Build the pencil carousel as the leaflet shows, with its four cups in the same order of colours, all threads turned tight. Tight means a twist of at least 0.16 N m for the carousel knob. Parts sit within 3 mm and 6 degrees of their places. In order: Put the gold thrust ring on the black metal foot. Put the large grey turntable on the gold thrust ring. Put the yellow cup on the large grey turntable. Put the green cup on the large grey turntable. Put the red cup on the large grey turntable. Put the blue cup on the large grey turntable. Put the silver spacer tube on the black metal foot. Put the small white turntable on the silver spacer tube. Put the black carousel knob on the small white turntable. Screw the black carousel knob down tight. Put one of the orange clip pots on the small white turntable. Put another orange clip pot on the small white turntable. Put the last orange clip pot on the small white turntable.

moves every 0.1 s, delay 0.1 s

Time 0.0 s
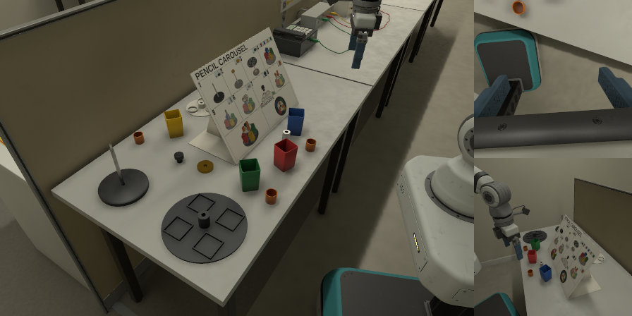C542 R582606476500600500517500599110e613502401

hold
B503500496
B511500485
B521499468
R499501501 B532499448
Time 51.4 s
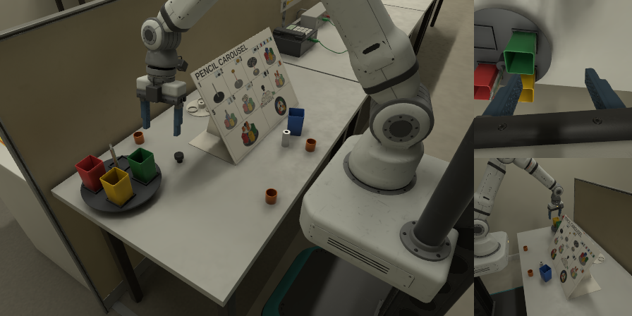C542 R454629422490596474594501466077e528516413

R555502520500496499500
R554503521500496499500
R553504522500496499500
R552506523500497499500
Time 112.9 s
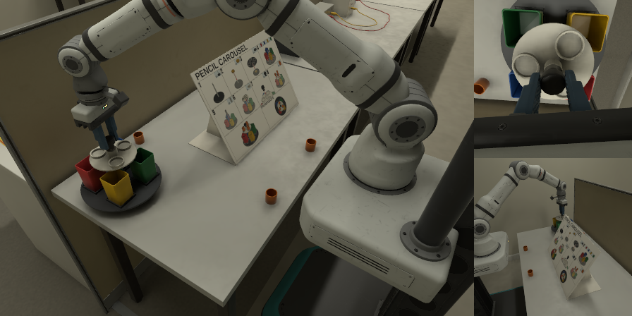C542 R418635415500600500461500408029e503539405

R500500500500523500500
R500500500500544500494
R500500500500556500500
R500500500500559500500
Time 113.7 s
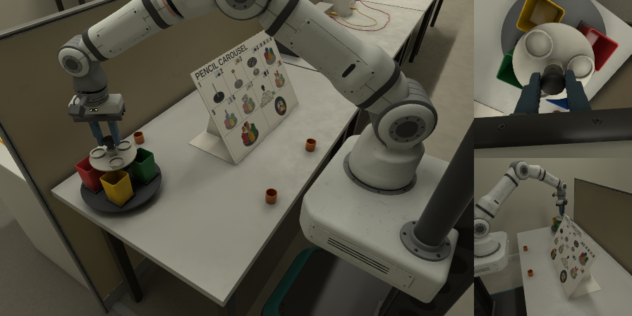C542 R418635415500600500400500506028e503539405

R499500500501559500500
R499500500501559500500
R499500500500559500500
R499500500500559501500
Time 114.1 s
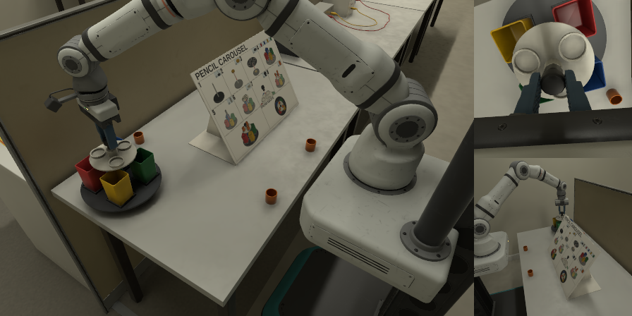C542 R418635415500600500437500577028e503539405

R499500500501559501500
R499500500501559500500
R499500500501559500500
R499500500501558500500
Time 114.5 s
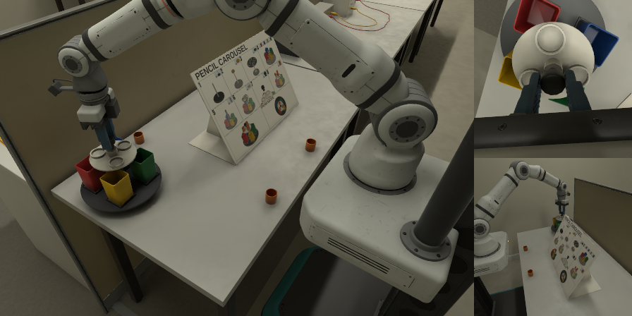C542 R418635415501600500514500599028e503539405

R499500500501558501500
R499500500501559500500
R499500500501559500500
R499500500501559500500
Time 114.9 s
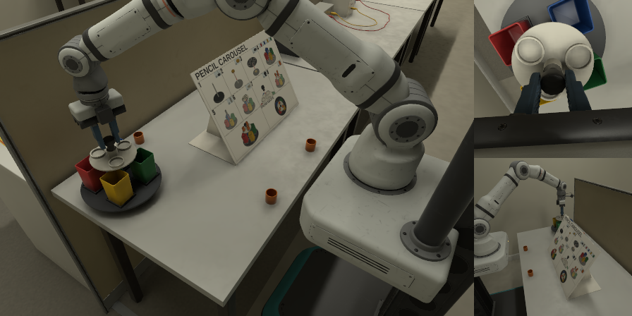C542 R418635415500600499582500557028e503539405

R499500500501559500500
R499500500501559500500
R500500500500559500500
R500500500500559500500
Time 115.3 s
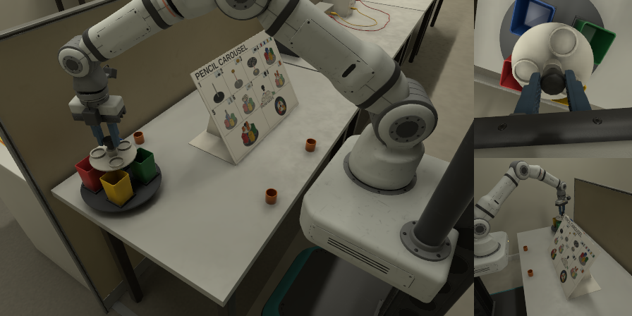C542 R418635415500600500598500479028e503539405

R500500500500559500500
R500501500500559500500
R500501500500559500500
R500501500500555500500
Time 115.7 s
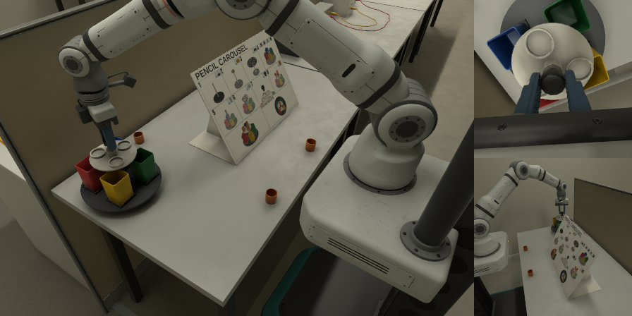C542 R418635415500600500542500409028e503539405

R500501500500536500500
hold
hold
R500500500500500499500
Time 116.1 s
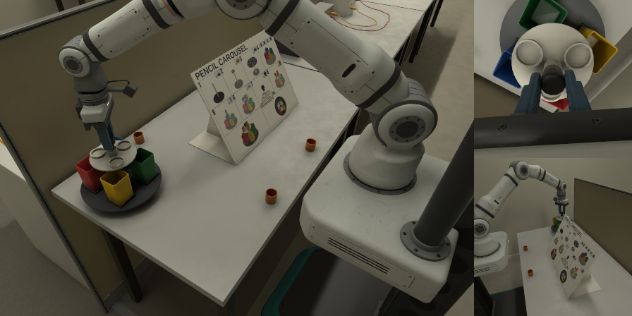C542 R418635415499600500511500401028e503539405

hold
hold
hold
R500500500500500500510
hold
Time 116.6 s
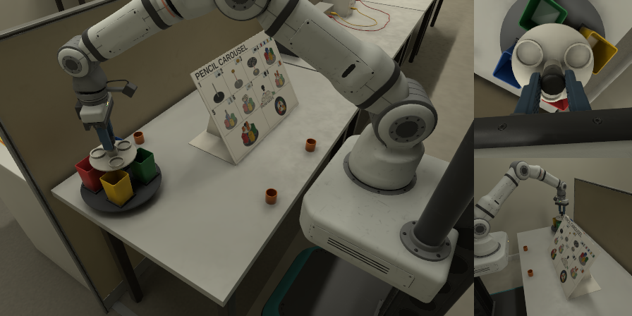C542 R418635415500600500511500401028e503539405

hold
hold
R500500500500488500500
R500500500500467500500
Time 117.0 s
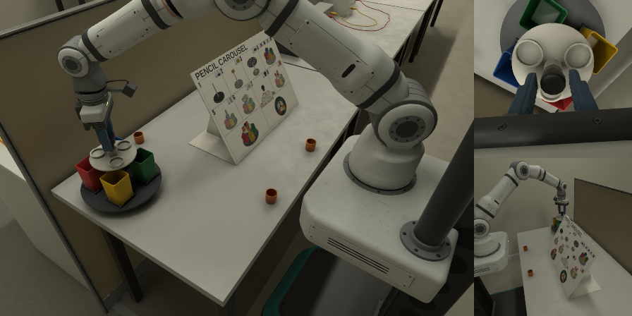C542 R418635415500600500512500401038e503539405

R500501500500450500500
R500500500500443500500
R500500500499442500500
R500500500499442500500
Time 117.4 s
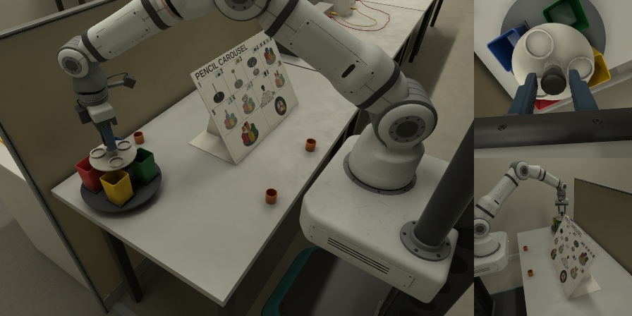C542 R418635415500600500565500424038e502539405

R501500500499443500500
R501500500500443500500
R500500500500442500500
R500500500500442500500
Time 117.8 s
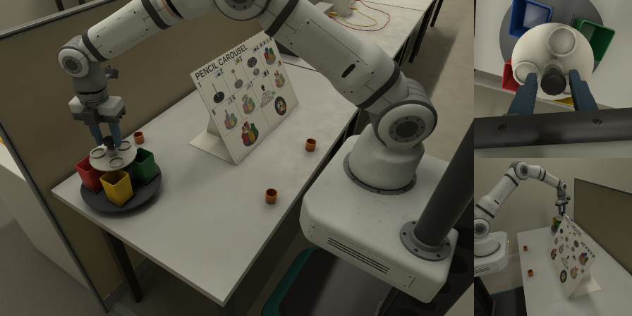C542 R418635415500600500600500494038e503539405

R500500500499442500500
R500500500499443500500
R500500500500443500500
R500500500500443500500
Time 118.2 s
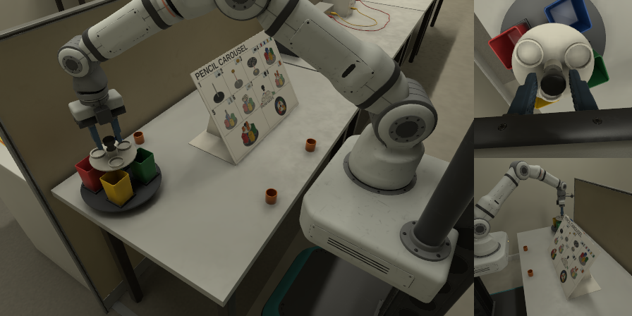C542 R418635415500600500566500575038e503539405

R501500500500442500500
R501500500500442500500
R500500500500442500500
R500500499500443500500
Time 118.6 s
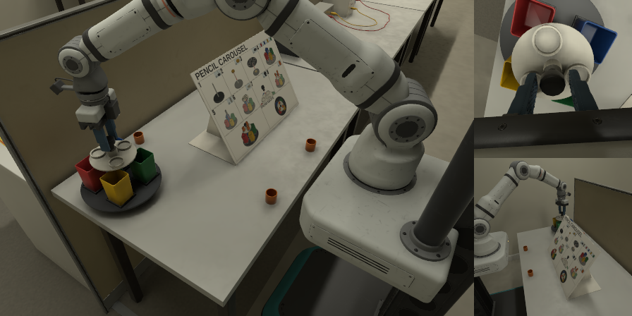C542 R418635415500600500502500600038e503539405

R500500500500443500500
R500500500500442500500
R500500500500442500500
R500500500500443500500
